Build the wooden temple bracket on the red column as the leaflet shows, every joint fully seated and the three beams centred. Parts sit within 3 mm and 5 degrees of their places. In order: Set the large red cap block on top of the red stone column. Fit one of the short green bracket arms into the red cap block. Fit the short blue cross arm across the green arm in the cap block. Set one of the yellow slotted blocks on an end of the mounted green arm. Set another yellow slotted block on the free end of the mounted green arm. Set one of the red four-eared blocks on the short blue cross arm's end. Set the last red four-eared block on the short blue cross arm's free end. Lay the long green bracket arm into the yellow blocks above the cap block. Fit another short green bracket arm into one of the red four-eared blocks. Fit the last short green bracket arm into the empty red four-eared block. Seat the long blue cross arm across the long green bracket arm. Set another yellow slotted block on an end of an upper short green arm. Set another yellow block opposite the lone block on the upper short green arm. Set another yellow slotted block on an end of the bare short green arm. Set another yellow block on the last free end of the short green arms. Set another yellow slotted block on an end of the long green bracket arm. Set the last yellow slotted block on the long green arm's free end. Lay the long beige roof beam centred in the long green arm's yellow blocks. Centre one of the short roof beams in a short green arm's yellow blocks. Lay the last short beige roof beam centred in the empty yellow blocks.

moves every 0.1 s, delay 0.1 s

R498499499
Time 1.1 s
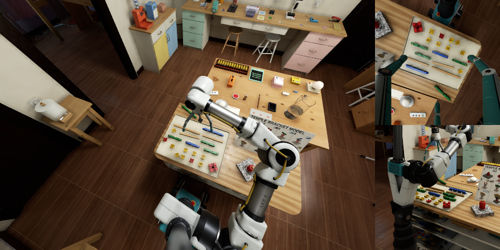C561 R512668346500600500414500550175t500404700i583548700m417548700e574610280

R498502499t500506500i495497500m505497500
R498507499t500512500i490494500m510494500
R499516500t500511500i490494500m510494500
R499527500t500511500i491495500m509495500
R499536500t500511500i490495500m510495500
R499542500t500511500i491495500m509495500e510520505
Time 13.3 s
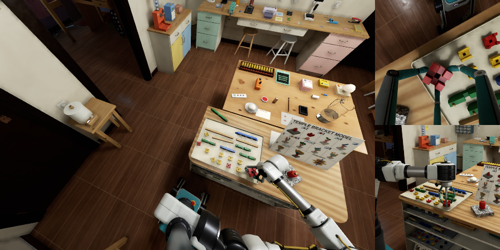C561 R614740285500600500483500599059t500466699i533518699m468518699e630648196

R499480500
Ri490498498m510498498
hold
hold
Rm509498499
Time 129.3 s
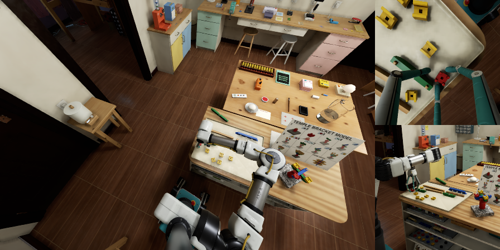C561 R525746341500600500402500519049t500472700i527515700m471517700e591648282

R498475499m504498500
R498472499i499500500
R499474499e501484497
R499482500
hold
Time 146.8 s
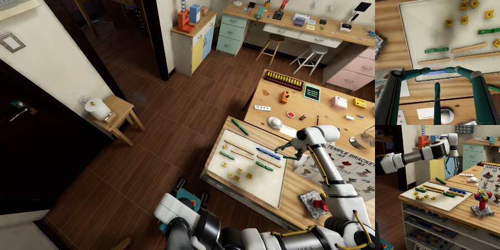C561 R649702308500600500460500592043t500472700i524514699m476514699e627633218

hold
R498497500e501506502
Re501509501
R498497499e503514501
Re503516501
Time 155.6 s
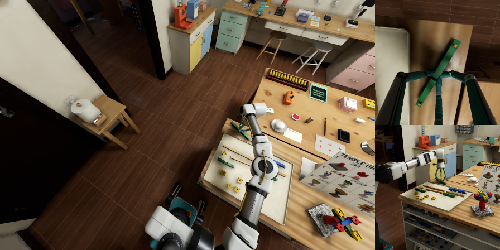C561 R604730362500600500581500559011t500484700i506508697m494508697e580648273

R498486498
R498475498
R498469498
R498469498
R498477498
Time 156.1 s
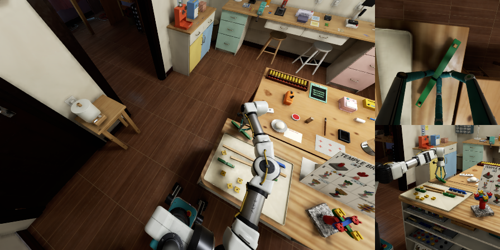C561 R604724362500600500581500559011t500484700i506508697m494508697e580644272

R498485498
hold
hold
hold
hold
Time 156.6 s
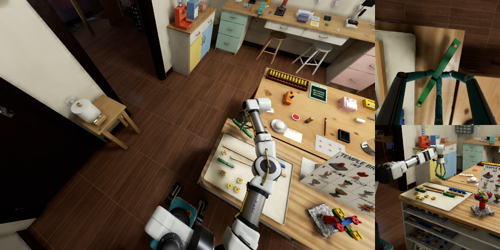C561 R604719362500600500581500559011t500484700i506508697m494508697e579643272

R501496493500501500500
R506493486
R516488472500502500500e533485474
R524484459500502501500
R532481447500503501500
R536481440499504501500
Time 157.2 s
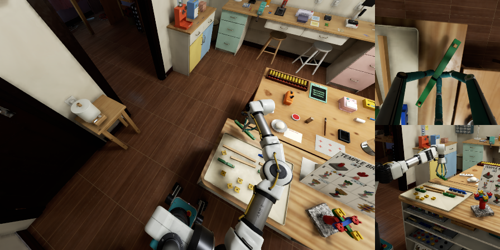C561 R609716354500600500582500557011t500484700i506508697m494508697e593637261

R538481437499504501500e547484443
R538480436499504501500e541485444
R538480436499504501500e536488445
R539480436499504502500e531490444
R539480436499504502500
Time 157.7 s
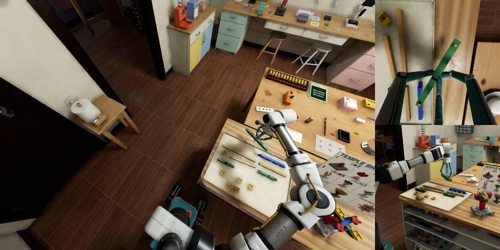C561 R622710333499600499585501553011t500484700i506508697m494508697e607631242

R539481436499504502500
R539481436499504501500
R539481437499504501500e518499450
R539480437499504501500e515500451
R539480437499504501500e512500451
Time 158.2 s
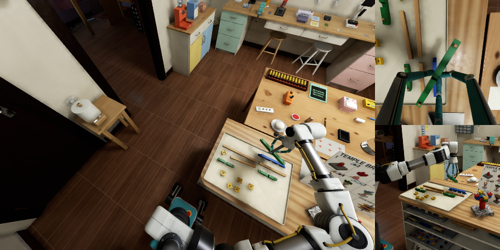C561 R639702307497600499588503548011t500484700i506508697m494508697e617629216

R539480437499505501500e510501453
R539480436499504501500e508503456
R539480437499504501500e505504458
R539481436499504501500e505505461
R539481437499504501500e504506465
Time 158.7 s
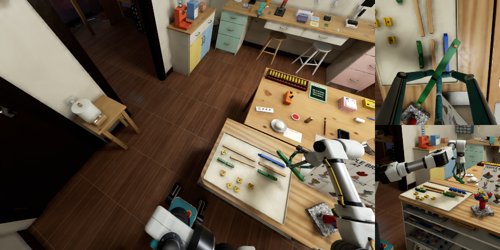C561 R654695283495600499590505543011t500484700i506508697m494508697e620629198

R539481436499504501500e502505467
R539483436499504501500
R539486436499504501500
R540490436499504500500
R540493436499504500500
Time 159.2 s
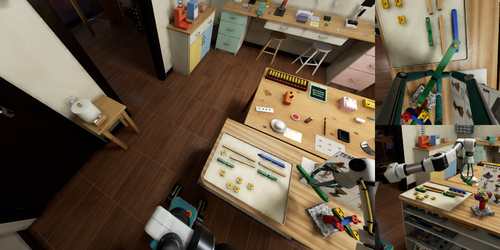C561 R668690261493600498592507539011t500484700i506508697m494508697e621631187

R540496435499505500500
R540498435499505501500e499507486
R540499435499505501500e499504491
R539499435499504501500e500501497
R536500440499503500500
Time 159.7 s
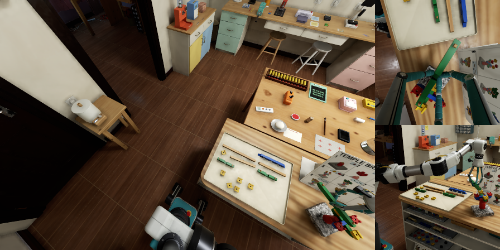C561 R685689235492600498594508532011t500484700i506508697m494508697e620635178

R531502448499503500500
R522504462
R513505475
R505504487
hold
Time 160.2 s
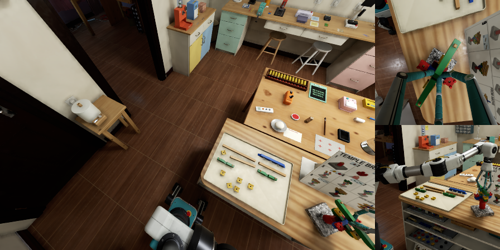C561 R695690219491600498595509529011t500484700i506508697m494508697e620635178

R498500498
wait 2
R497499500
R497500501
R497502501
R497502501
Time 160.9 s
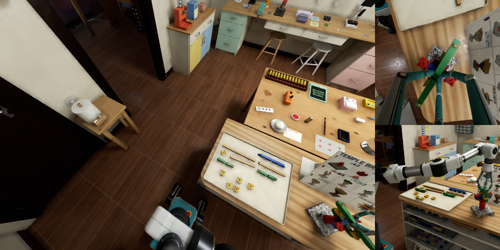C561 R696691217491600497595509529011t500484700i506508697m494508697e620636177

R497502500
R497502500
R497502500
R497503500
R497503499
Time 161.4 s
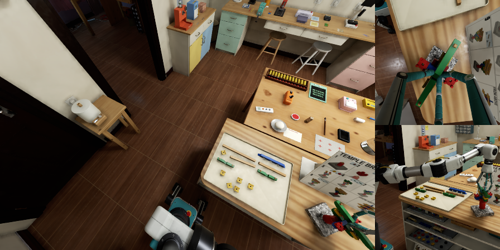C561 R696693218491600497595509529011t500484700i506508697m494508697e620636177

R497502499
hold
hold
hold
R498499500
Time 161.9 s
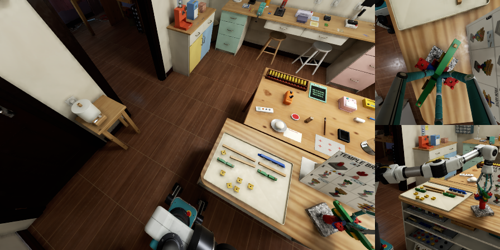C561 R696694218491600497595509529011t500484700i506508697m494508697e620637176

R498500500
R498501500
hold
R497500499500501500500
R498499499t500509497i497494498m503494498
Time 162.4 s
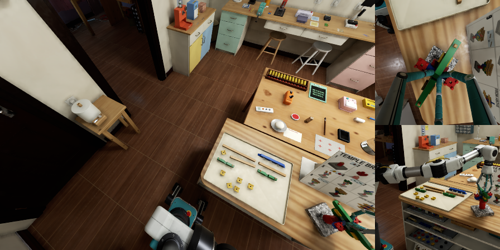C561 R696695218491600497595509529011t500484700i506508697m494508697e620637177

Rt500503499i499498499m501498499
Rt500499500i501500500m499500500
Rt500499500i501501500m499501500
Rt500499500i502501500m498501500
Rt500498500i502501500m497501500
Rt500495500i507502501m493502501
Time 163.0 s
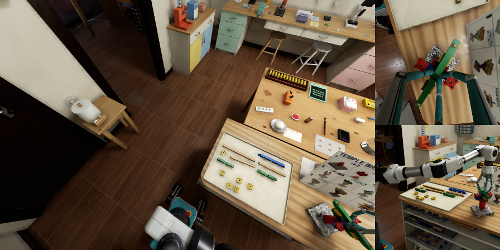C561 R696695218491600497595509528016t500482700i508510697m493510697e620637177

Ri508502501m492502501
Rt500498500i508501502m492501502
Ri505500501
Ri503500501m497500501
R497497500
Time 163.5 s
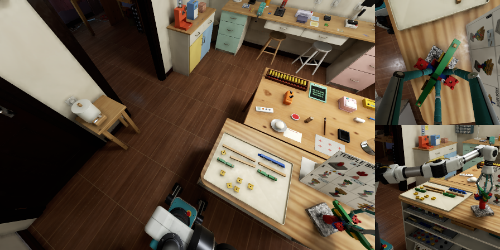C561 R696695218491600497595509528031t500477700i518511699m482511699e620637177

R497495500i501500500
R497488500501500499500m499500500
R497482499501500497500
R496474499501500495500
R496470498501500493500
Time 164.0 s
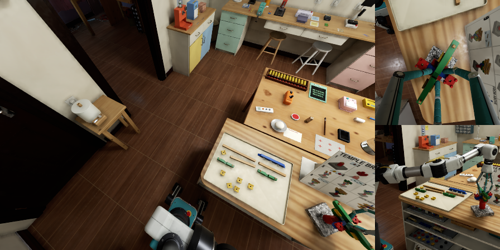C561 R696692218493600498596508529032t500477700i519511699m481511699e620637176

R496471499502500494500
R496477499501501495500
R497485499501501497500
hold
hold
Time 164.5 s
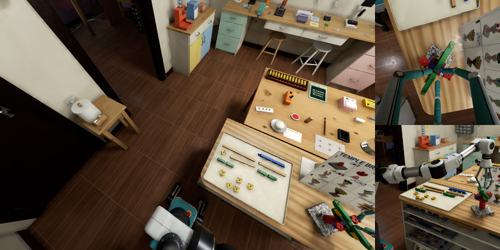C561 R696683218500600500596500528032t500477700i519511699m481511699e619636172

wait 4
R497499501
R497499502
hold
hold
R498498500
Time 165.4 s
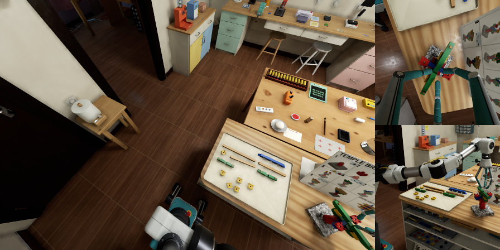C561 R696683218500600500596500528032t500477700i519511699m481511699e619636172

Re500496505
hold
hold
R498496499
R498493500
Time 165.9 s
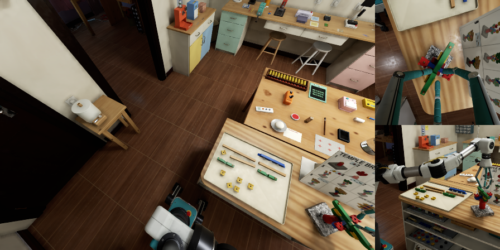C561 R696683219500600500596500528032t500477700i519511699m481511699e619635172

R498489500
R497486500
R497486499
R498488499
R498492499
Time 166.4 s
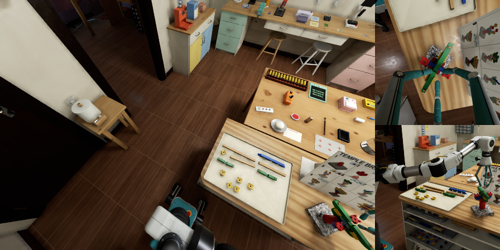C561 R696679219500600500596500528032t500477700i519511699m481511699e619634173

hold
hold
hold
B500499500
B499493497
B496481492
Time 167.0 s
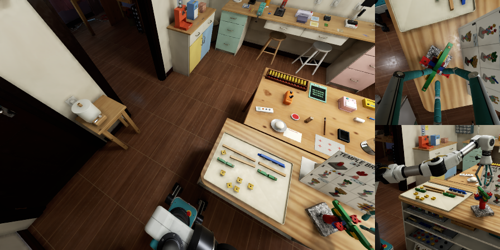C561 R696678218500600500596500528032t500477700i519511699m481511699e619633174

B493467486
B490455482
R504503496 B488447479
B487444477
B488447477
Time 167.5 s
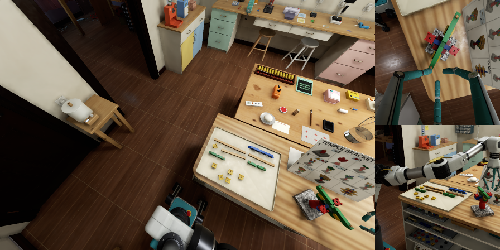C561 R698678217500600500596500528032t500477700i519511699m481511699e623633170

B489453479
B491462483
B494474488
B497488494
hold
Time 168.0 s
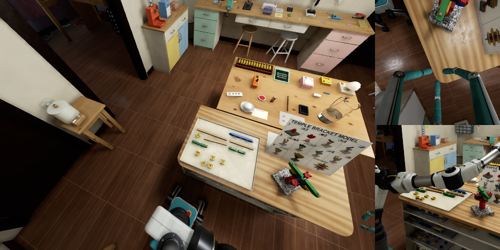C561 R695679220499600500596501528032t500477700i519511699m481511699e616633176

hold
hold
hold
hold
hold
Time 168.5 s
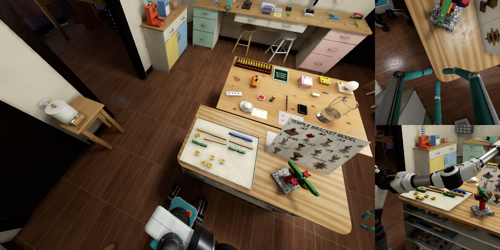C561 R696677219500600500596500528032t500477700i519511699m481511699e619633174

R499500498
hold
hold
R492499504500499500500t500499499i502501500m499501500
R486499511500497500500m498501500
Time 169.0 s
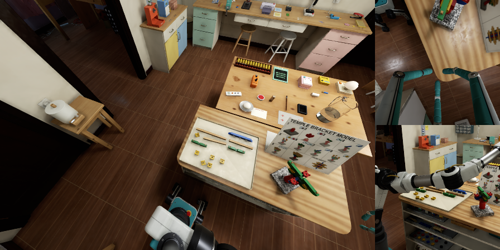C561 R696678219500600500596500528032t500477700i519511699m481511699e619633174

R473500523500494500500
R461501534500492500500t500499500
R451502542500490500500
R445502548500489500500e500504497
R442503550500488500500
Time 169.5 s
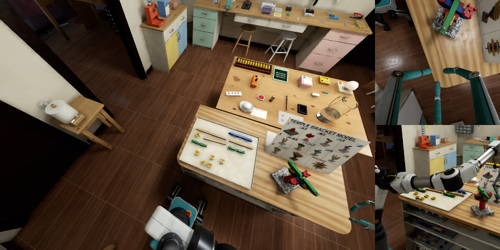C561 R687679227500600499594500535036t500476699i521512699m479512699e619635171

R441502551501488500500
R441502551501487501500e501494509
R441502551501487501500
R441503551500487501500
R441503552500488501500
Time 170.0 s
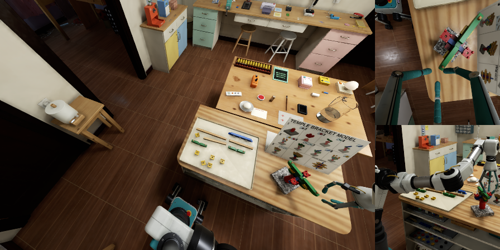C561 R666680247501600500587500549036t500476699i521512699m479512699e619635172

R441503552500488501500e502489526
R442502552501488501500e501487527
R442502551501487500500e500484530
R441503551501487500500
R442503551500487500500
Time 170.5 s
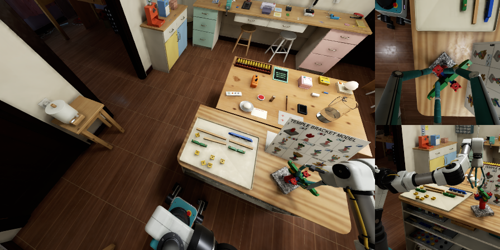C561 R642682269501600499577500564036t500476699i521512699m479512699e620629184

R441504551500488501500
R443506551501488501500e497489542
R443511550501488501500e495488544
R445518548501488500500
R447526547501488500500
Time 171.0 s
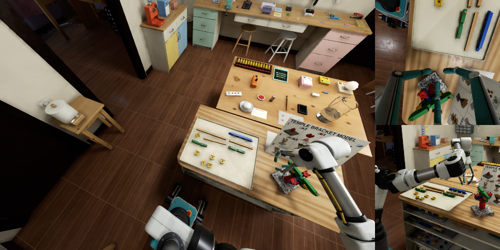C561 R623684287500600499566500575036t500476699i521512699m479512699e619624196

R448532546500489500500
R449535545501489500500e493505546
R449536545501489500500e491505548
R449536544501489500500e488507550
R449536545501489501500e486508551
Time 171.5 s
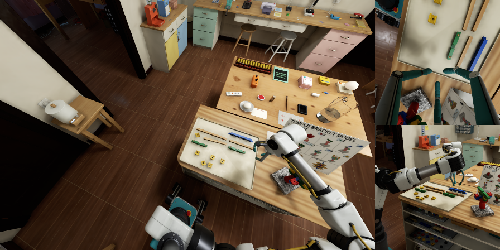C561 R604696305501600500554500584036t500476699i521512699m479512699e616623214

R450536544500489501500
R453536541501490500500
R459535535501491500500
R470529525501494500500
R481521515
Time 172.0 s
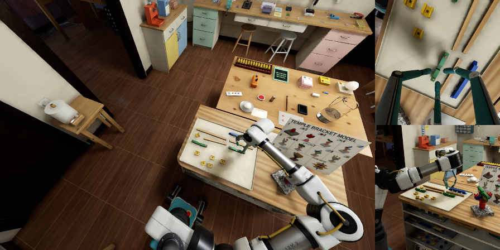C561 R585711322500600500541500591036t500476699i521512699m479512699e610628236

R490512507
hold
R497502501
hold
hold
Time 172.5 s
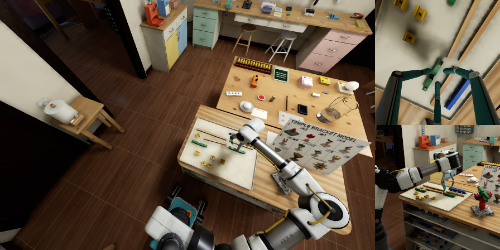C561 R582716325500600500539500592036t500476699i521512699m479512699e609629238

hold
hold
hold
R500498499
R501498499
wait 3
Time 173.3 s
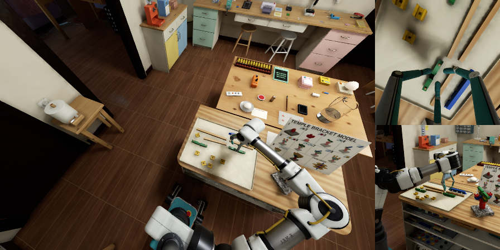C561 R582716325500600500539500592036t500476699i521512699m479512699e609630238

hold
R498503499
R498507499
R498516499
R499522499e501510503
R499525499
R499524499
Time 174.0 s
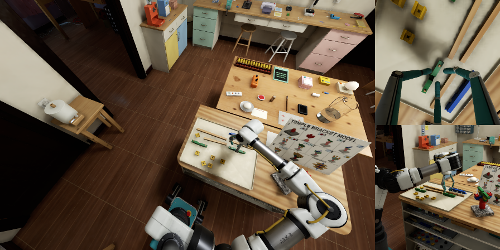C561 R582720325500600500539500592036t500476699i521512699m479512699e610631238

R499518499
R499512500
hold
hold
hold
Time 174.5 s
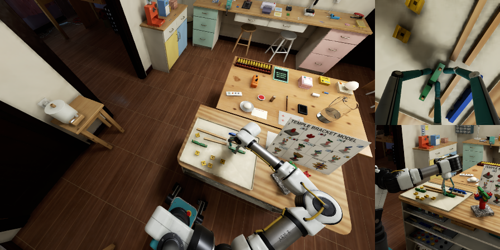C561 R582727325500600500539500592036t500476699i521512699m479512699e610634239

Rt500502500i498499500m502499500
Rt500504500i496498500m504497500
Ri496498500
Rt500504500i496498500m504498500
Rt500504500i496497500m504498500
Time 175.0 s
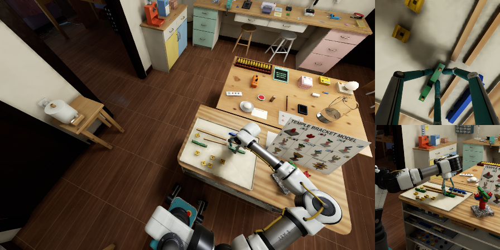C561 R582727325500600500539500592026t500480699i516510699m483509699e610635239

Ri496497500m504498500
Rt500499500i496497500m504497500
Ri501500500m504497500
Rm505497500
Rm505497500
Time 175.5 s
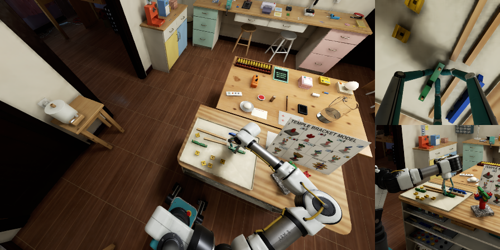C561 R582727325500600500539500592020t500480699i514508700m489507700e610635239

Rt500501500i497498499m502498499
Rt500506498i491495497m505496497
Rt500511497i487493496m509493495
Ri492494497
Rt500511497i497494499m506492497
